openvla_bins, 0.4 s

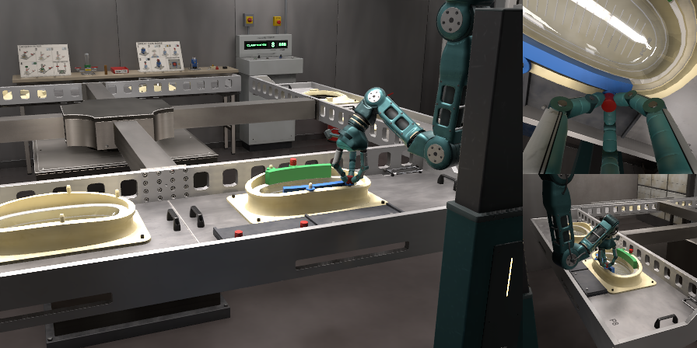R 270 11 1759, -1 95 30, 96 -7 28, 13, tips 0 -17 151, 13 7 151, -11 7 151. Base. Camera 1523, 0 -96 -29

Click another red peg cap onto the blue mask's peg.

128 119 125 128 128 128 33 128 128 128 128 129 128 129 128 127 128 128 128
